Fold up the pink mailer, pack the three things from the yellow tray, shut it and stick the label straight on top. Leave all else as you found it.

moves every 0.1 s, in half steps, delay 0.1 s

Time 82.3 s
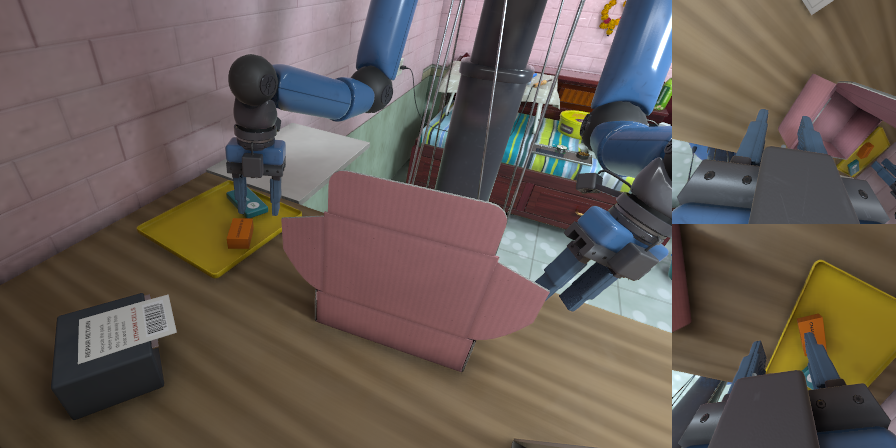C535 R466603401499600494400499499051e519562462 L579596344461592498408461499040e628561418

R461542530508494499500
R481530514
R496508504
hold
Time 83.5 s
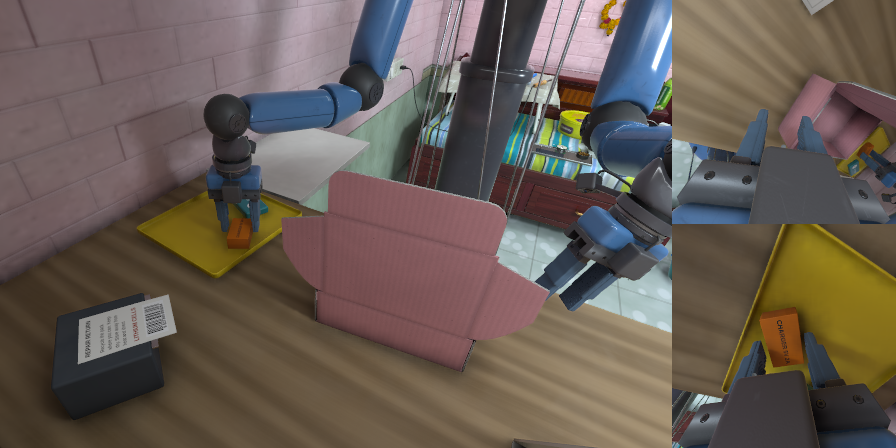C535 R456621408500600500400500494051e515561462 L579596344461592498408461499040e628561418

hold
hold
hold
R500500502
hold
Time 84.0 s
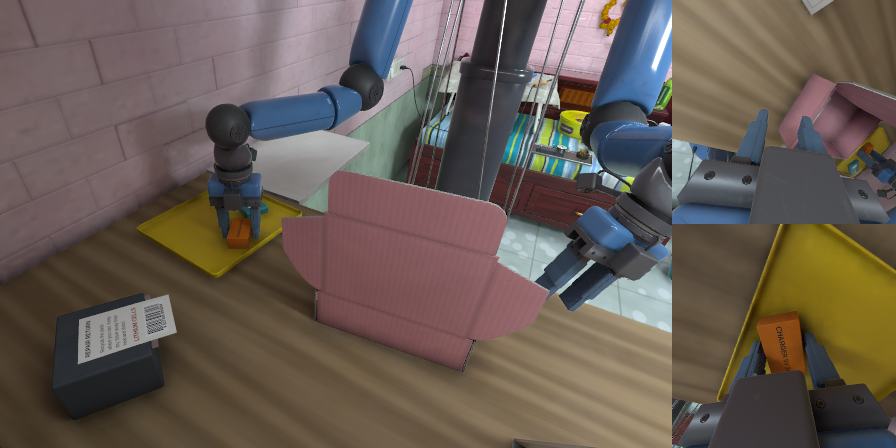C535 R456624409500600500400500494051e515561462 L579596344461592498408461499040e628561418

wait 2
R500500502500500500497
hold
R500500500
hold
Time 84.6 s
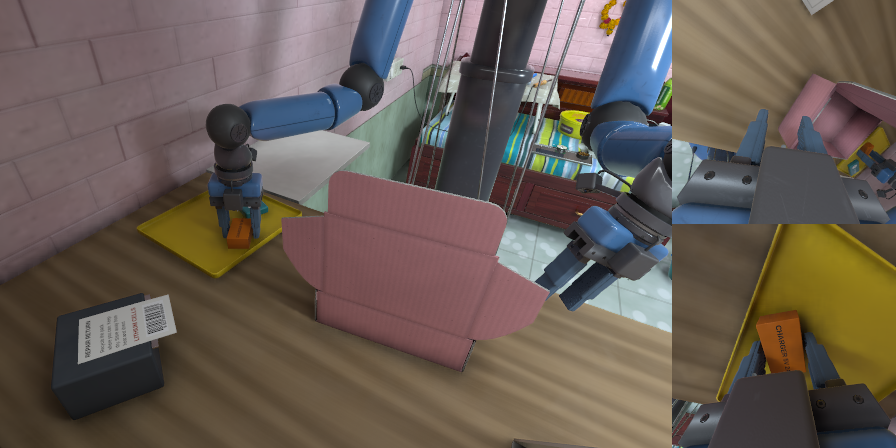C535 R456624409500600500400500494051e515561462 L579596344461592498408461499040e628561418

hold
R500498500500500500497
hold
R500500500500500500497
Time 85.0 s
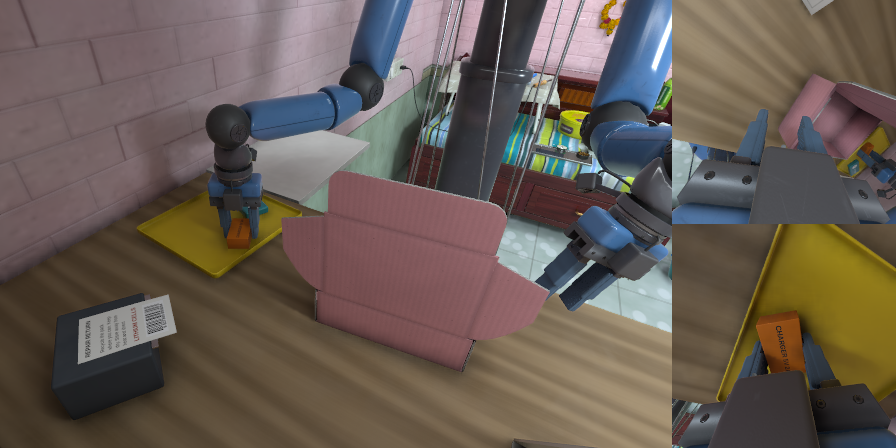C535 R456624409500600500400500494045e515561462 L579596344461592498408461499040e628561418

hold
R500500500500500500497
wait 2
R500480500
R500446500
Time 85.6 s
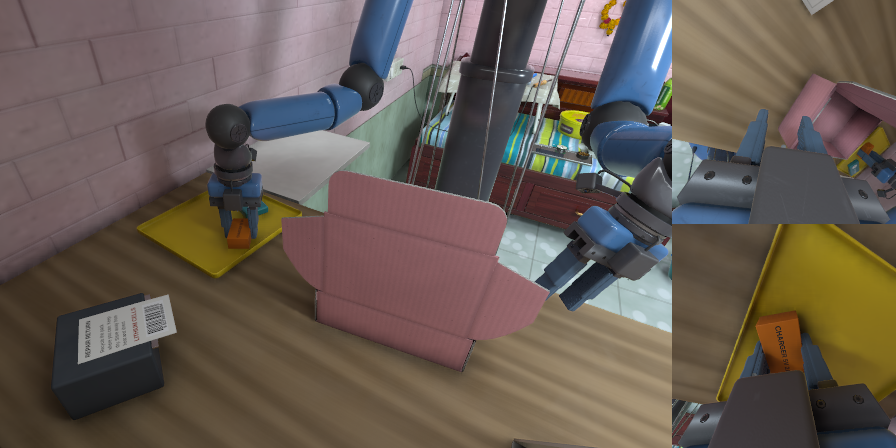C535 R456624409500600500400500494041e515561462 L579596344461592498408461499040e628561418

R504418500
R510406495498502500500
R526416481496506500500
R550440462492510503500
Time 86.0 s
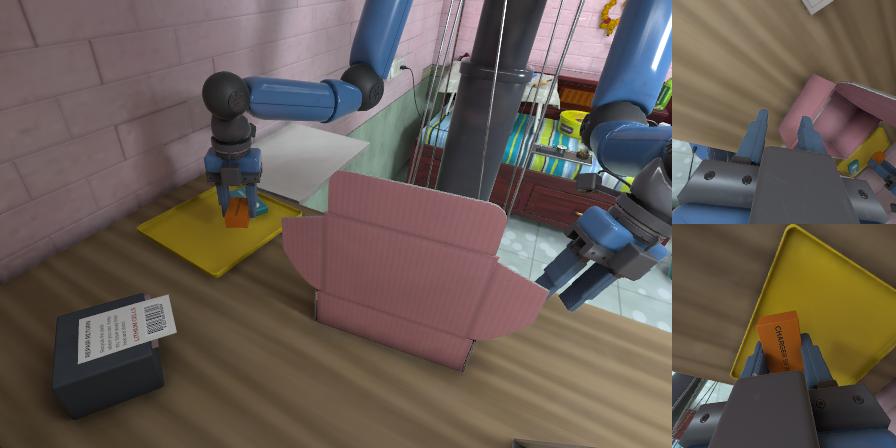C535 R457608408500600499400500495041e515561462 L579596344461592498408461499040e628561418

R569466448490514503500
R578488441488516501500
R582498439486516501500
R582500439486518503500
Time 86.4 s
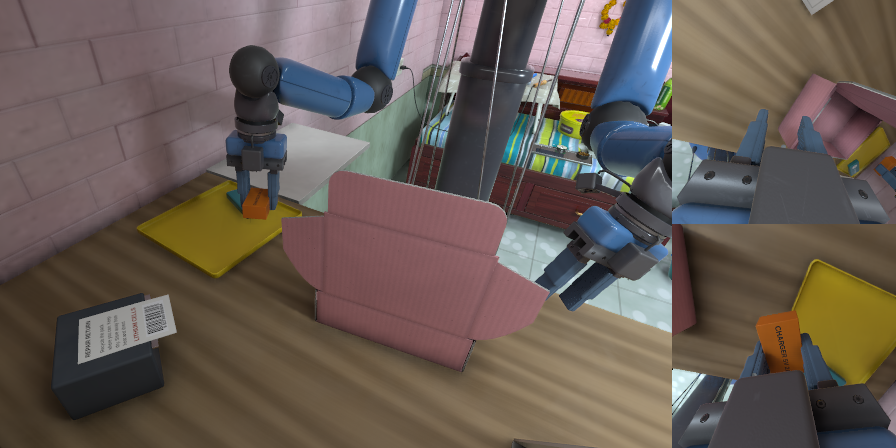C535 R470599398497600492400498505041e521562462 L579596344461592498408461499040e628561418

R582500441488518503500
R582500441490516501500
R582500443492516499500
R582500443496516496500
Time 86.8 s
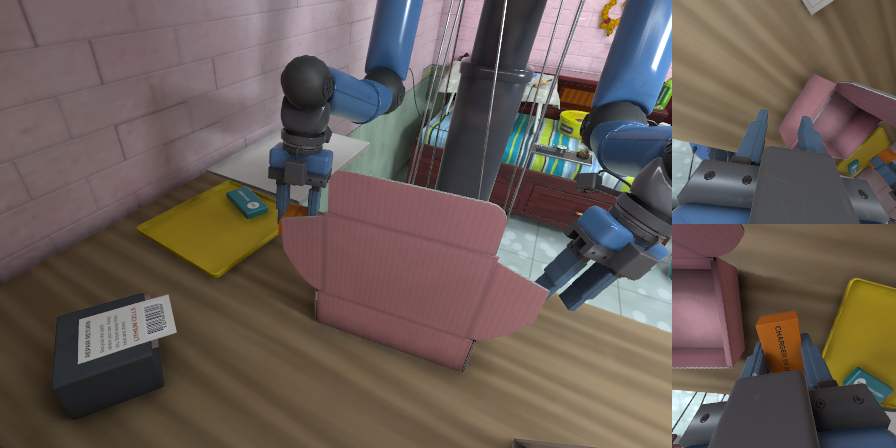C535 R489599385493599484402496519041e527563463 L579596344462592498408461499040e628561418

R585500445502516496500
R585500447504516496500
R572516456507514493500
R551548470511510493500
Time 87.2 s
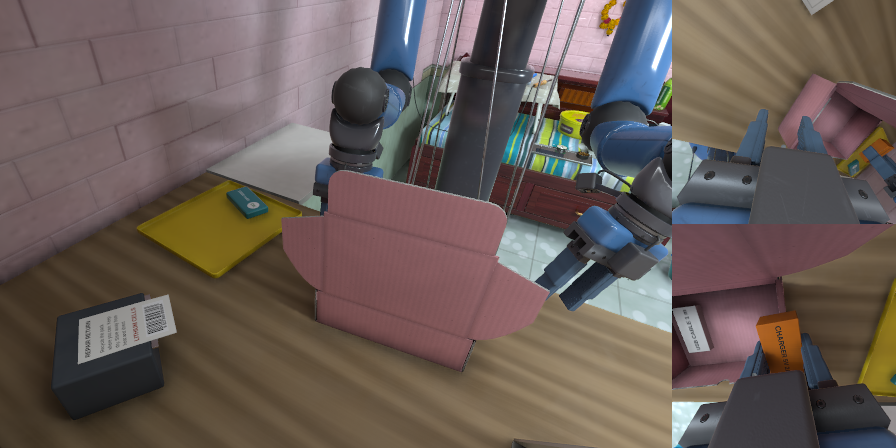C535 R508599372493599485405498531041e530562456 L579596344462592498408462499040e628561418

R528574483515506492500
R509590493517502492500
R502582500513500493500
R500562502
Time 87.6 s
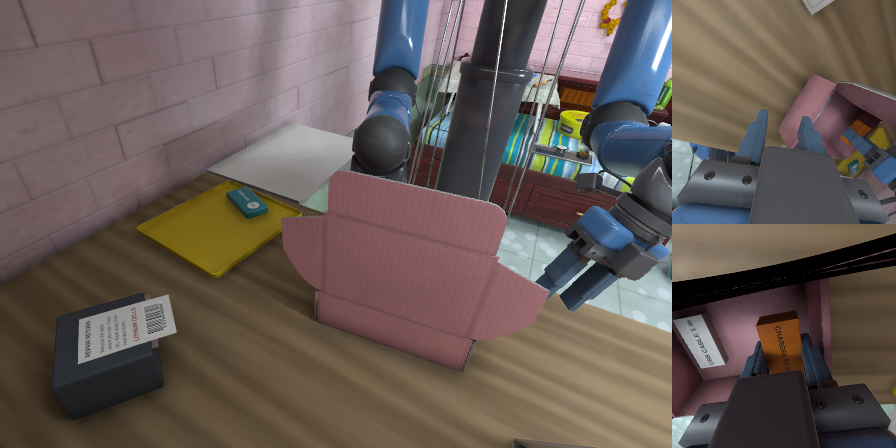C535 R516615368498600497407499536041e530559448 L579596344461592498408461499040e628561418

R500536500
R500512502500500500500
hold
hold
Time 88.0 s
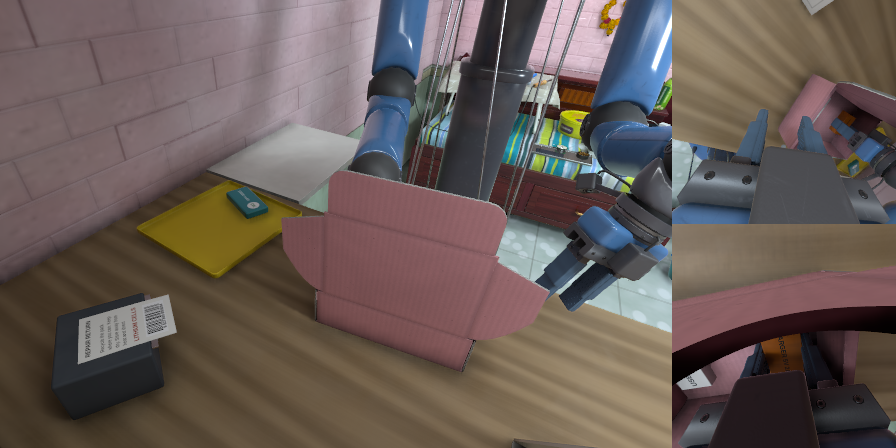C535 R516624368500600500407500536041e530559447 L579596344461592498408461499040e628561418

hold
hold
hold
R500498498
